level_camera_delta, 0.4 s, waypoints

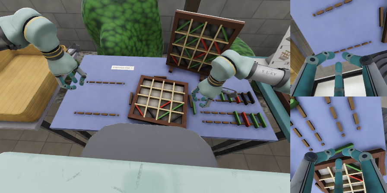R 273 529 314, 0 100 0, -85 0 -53, 21, tips 0 -18 147, 16 9 147, -16 10 147. L -299 424 340, 0 100 0, 99 0 14, 21, tips 0 18 147, 17 -9 147, -16 -9 147. Base. Camera 599, 0 84 54, 100 0 0

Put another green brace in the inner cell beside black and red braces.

R498499497500436500499t500500500i500500501m500500500 L500500500500500500499i500500500m500500500 B500500500
